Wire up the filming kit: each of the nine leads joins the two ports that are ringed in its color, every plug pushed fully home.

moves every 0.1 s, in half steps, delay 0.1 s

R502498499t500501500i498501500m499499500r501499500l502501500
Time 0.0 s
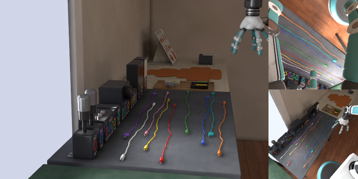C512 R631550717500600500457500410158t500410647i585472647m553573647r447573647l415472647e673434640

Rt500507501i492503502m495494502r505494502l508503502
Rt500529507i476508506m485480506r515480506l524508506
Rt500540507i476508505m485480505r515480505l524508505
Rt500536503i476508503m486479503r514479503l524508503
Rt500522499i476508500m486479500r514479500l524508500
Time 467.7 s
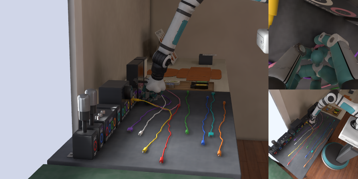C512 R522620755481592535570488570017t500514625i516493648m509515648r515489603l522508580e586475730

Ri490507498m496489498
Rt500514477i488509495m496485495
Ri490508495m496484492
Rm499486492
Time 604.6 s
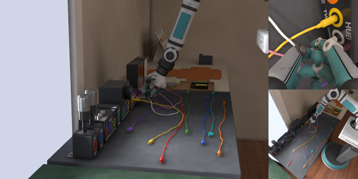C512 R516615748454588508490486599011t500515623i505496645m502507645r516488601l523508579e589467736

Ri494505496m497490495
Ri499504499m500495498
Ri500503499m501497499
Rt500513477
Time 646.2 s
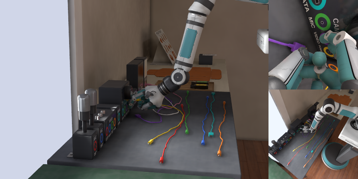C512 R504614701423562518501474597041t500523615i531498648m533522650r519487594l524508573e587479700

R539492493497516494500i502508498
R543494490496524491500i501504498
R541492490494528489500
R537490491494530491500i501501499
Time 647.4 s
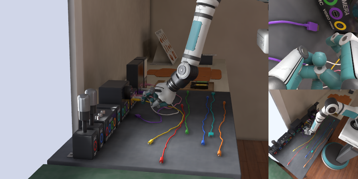C512 R519612698439571536529478593044t500522616i535507645m538521649r519486593l524508572e593473691

Ri501483502m485509499
Ri499486501m487506499
hold
R502498502m497500499
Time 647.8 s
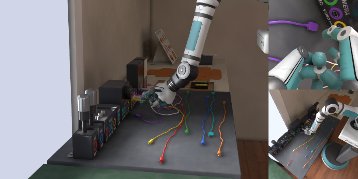C512 R519612698439571536529478593039t500522616i535490647m523530647r519486593l524508572e592473691

hold
Ri500499500
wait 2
R500500500500504500500
R497502496500512502500
R492504491500518502500
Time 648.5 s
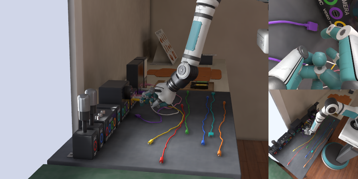C512 R518612698440571537532478592039t500522616i535489647m522530647r519486594l524508572e592474690

R490506488502524502500
R487508486503530504500
R485508485503534504500
R485508485503534504500
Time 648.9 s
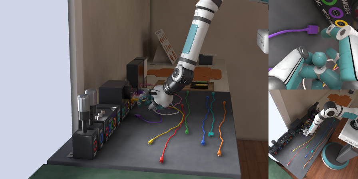C512 R516614696446569548547478586039t500522616i535489647m522530647r519486593l524508572e592480686

R485510487503534504500l497499520
R485512487502532502500
R484514489502530502500
R482518493502526502500
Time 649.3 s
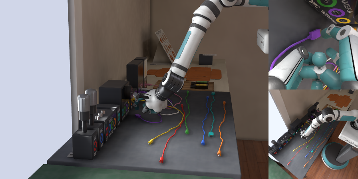C512 R512617692460567563569477568039t500522616i535489647m522530647r519486593l524508572e591495682

R484522499500518502500
R490524502500510500500
R496522503500504500500
R500512502
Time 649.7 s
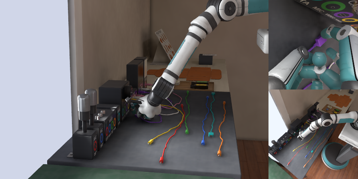C512 R509622692468567568577476559039t500522616i535489647m522530647r519486594l524508572e591507682

hold
R502500502r493497500l497499520
hold
hold
R500498502498500500500
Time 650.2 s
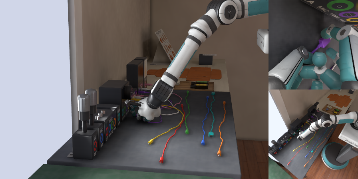C512 R509623692468567567577477559039t500522615i535489647m522530647r519487593l524508572e591507682

R498498502
R498498502
R500498502500500500500
hold
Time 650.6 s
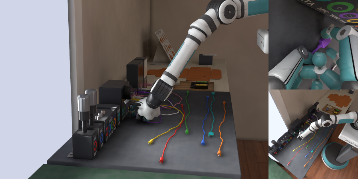C512 R509624692468568567577477560039t500523615i535489647m522530647r519487593l524508572e591507683

hold
Ri488504500m493490500
hold
Ri488504500m493490500
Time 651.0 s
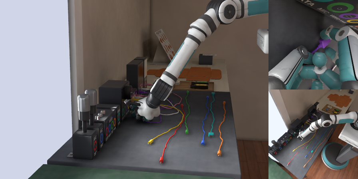C512 R509623692468568566577477560034t500523615i528491647m517524647r519487593l524508572e591507683

Ri493502499
Ri490504498m494492499
R502500502i487505496m493489497
Ri485507493m492486494
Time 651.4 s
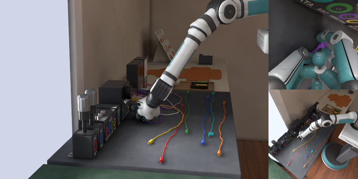C512 R508623692468567567577477560032t500523614i523491648m514521649r519487594l524508572e591507683

Ri485508491m492484491
Ri486509491m495484491
Ri488510491m497484492
hold
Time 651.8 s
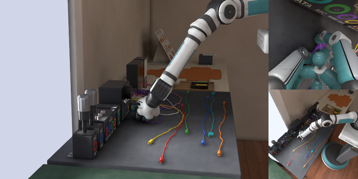C512 R508623692468567567577477559030t500523614i520491646m511520647r519487594l524508572e591507683

hold
R513492504498494498500
R524482508498486498500
R532476516500478500500
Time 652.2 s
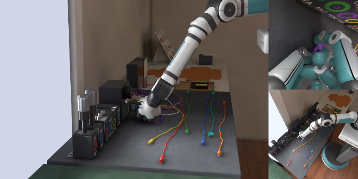C512 R510622693465568565574477563029t500523615i516490644m509518646r519487594l524508572e591501683

R539476523500472502500
R542478529500468502500
R544480530502468502500
R540482531502468500500
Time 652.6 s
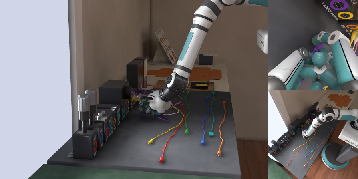C512 R517617697452567557560477577029t500523615i516490644m508518646r519487594l524508572e592488684

R533484526502466500500
R523488522502466502500
R514490518503466504500
R500492512501466504500
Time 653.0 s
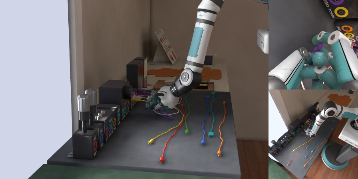C512 R523615702437565543536476590028t500523615i516490644m508518646r519487594l524508572e592477689

R489494508501466504500
R478498502503466504500
R471500497503468504500
R468500494501468506500
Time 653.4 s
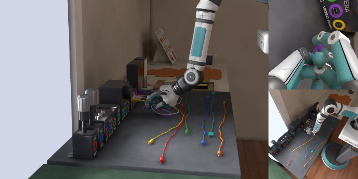C512 R519614702428563529516475596028t500523614i516490644m508518646r519487594l524508572e590476693

R471500495501470506500
R477500496501478504500
R483500497500484502500
hold
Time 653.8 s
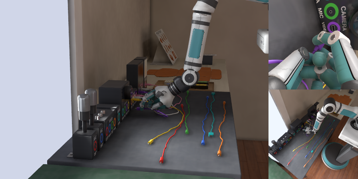C512 R512615700422561514498475597028t500523614i516490644m508518646r519487594l524508572e588478699

R500498502
hold
R500496502498498502500
hold
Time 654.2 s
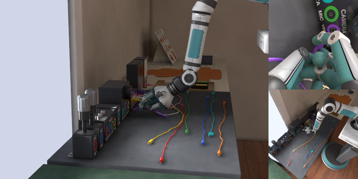C512 R512615700421560513496475597028t500523615i516490644m508518646r519487594l524508572e587478700

R502498502500500500500
hold
hold
R489498504501506504500
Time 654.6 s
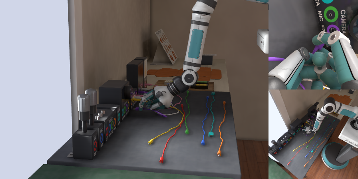C512 R512615700421560513496475597029t500523615i516490644m508518646r519487594l524508572e587478700

R476498504500510508500
R471500506500512510500
R472500505502512510500
hold
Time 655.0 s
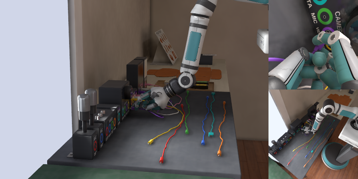C512 R506615701419555520506474596028t500523614i516490644m508518646r519487594l524508572e587483698

R498496502
hold
hold
R496498503
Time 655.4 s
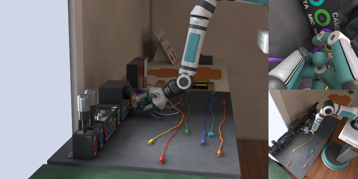C512 R505615702419555520507474596028t500523614i516490644m508518646r519487594l524508572e587483698

R493500505
R495498505
R498498502
R498496500
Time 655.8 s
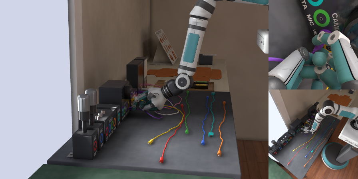C512 R504615702419555520507474596028t500523614i515489643m508518645r519487594l524508572e586484699

R498498500
R496498503
R497498505
hold
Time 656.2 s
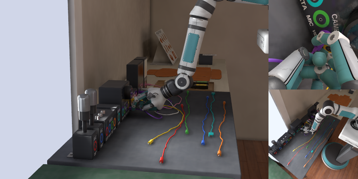C512 R504615702419555520507474596027t500523614i514489643m506517644r519487594l524508572e586484699

R496498503
R494498503
hold
hold
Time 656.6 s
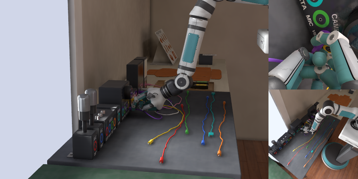C512 R503615702419555520507474596027t500523614i513488642m505517644r519487594l524508572e586484699

hold
R493496503501500504500
R489496504501500508500
R484494503502500510500
R482494503500500508500
hold
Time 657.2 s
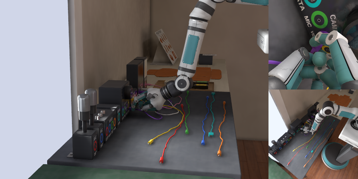C512 R502615702417551521508473596027t500523615i511488641m504517643r519487594l524508572e586486699

R496498503500500502500
R500496502
R502496502
R502496502
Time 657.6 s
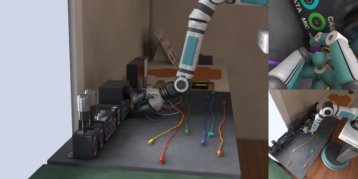C512 R501615703416550521508473596027t500524614i511488641m504517644r519487594l524508572e586487699

hold
hold
R508498500
R516498499
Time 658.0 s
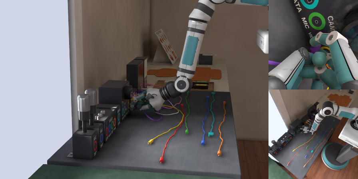C512 R501615703416549521508473596027t500523614i511488641m504517644r519487594l524508572e586487699

R523498494501500504500
R527496491501500508500
R529496490502500510500
R527496493501500508500
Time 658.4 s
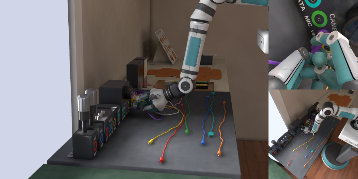C512 R506614701414546521509473596028t500523614i513489642m506518645r519487594l524508572e587487696

R516498497
R506498501500502502500
hold
hold
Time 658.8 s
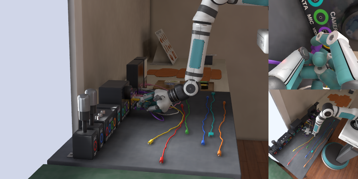C512 R508614700413543522511472596028t500523614i513489642m506518645r519487594l524508572e587488695

hold
hold
hold
hold
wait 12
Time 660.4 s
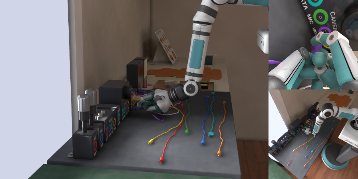C512 R508614700413543522511472596028t500524614i513489642m506518645r519487594l524508572e587488695

hold
hold
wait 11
R493500505498498502500
R481500510
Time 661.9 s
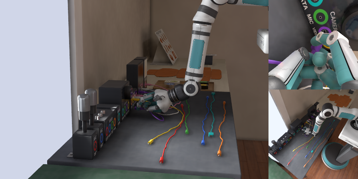C512 R508614700413543522511472596028t500523614i512489642m506518645r519487594l524508572e587488695

R478500510501500504500
R478500510501500504500
R485500507
R491496504
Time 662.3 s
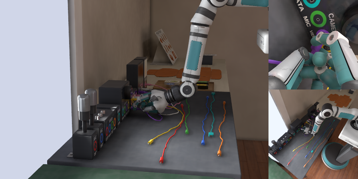C512 R504615702412541522511473596028t500523614i512489642m506518645r519487594l524508572e586491697

R496496503
R496498503
hold
R499498504
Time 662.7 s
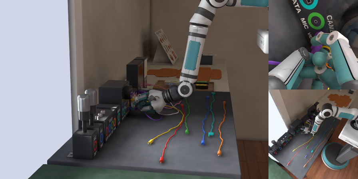C512 R502615702412541522511473596028t500524614i512489642m506518645r519487594l524508572e585491698

R498498502
R498498500
R498498500
R498498502
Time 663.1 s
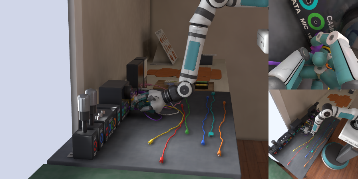C512 R501615702412541522511473596028t500524614i512489642m506518645r519487594l524508572e585491698

R496498503
R496496503
hold
hold
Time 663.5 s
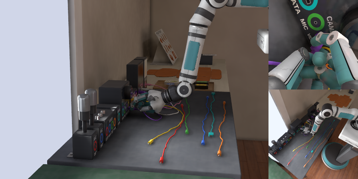C512 R501615702412541522511473596028t500523614i512489642m506518645r519487594l524508572e585491698

hold
R496496503
R493496503
R491496504
R491496504
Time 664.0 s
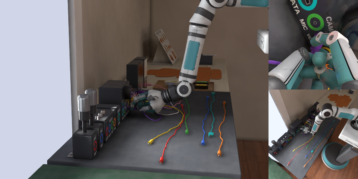C512 R501614702412541522511473596027t500524614i511488641m505517644r519487594l524508572e585491698

hold
hold
R491496504500498502500
R489496504501496504500
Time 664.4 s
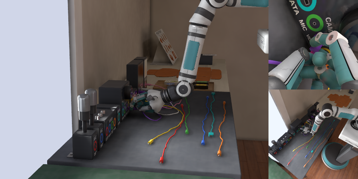C512 R500614702411541521510473596027t500523614i510488640m504517643r519487594l524508572e585491698

R489496504
R491496504
hold
hold
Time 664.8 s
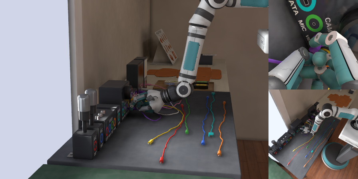C512 R500614703411540520509473596027t500524614i509488640m503517643r519487594l524508572e585492699

R490494502
R490492502
R490490502
R490488500
hold
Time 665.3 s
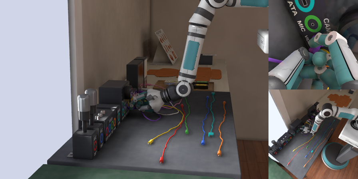C512 R500614703411540520509473596027t500523614i508488639m503517643r519487594l524508572e585491699

hold
R492494501
hold
R492494501500498502500
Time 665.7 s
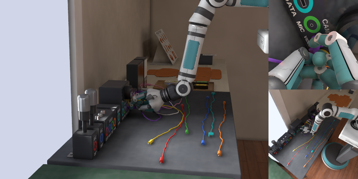C512 R499613702411540520509473596027t500524614i508488639m502517643r519487594l524508572e585491699

R490494502503496504500
R488494502503494504500
R488494502505492503500
R486494503505492503500
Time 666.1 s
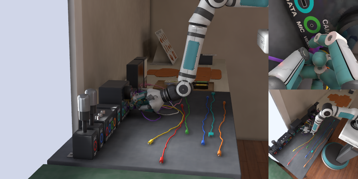C512 R499613703410539518506471595027t500524614i508488639m501517642r519487594l524508572e585491700

R486496503503496504500
hold
hold
hold
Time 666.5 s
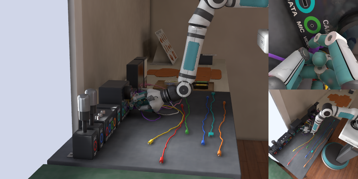C512 R499613703409538517505470595027t500524614i508489639m501517642r519487594l524508572e585492700

R486494503502496502500
R484492503503496504500
hold
R484494501500498502500
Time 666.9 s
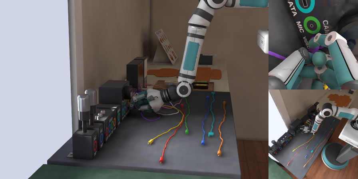C512 R498613703408537516504468595027t500524614i508488639m500517642r519486594l524508572e584492701

hold
hold
R492496500
R498498498498500502500
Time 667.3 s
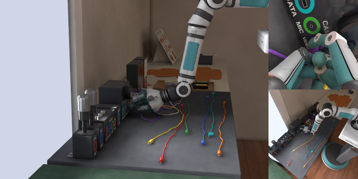C512 R498613703408537515503468595027t500524614i508489639m500517642r519486594l524508572e584492701

R500500498496500503500
R502500498496500501500
R502498498
hold
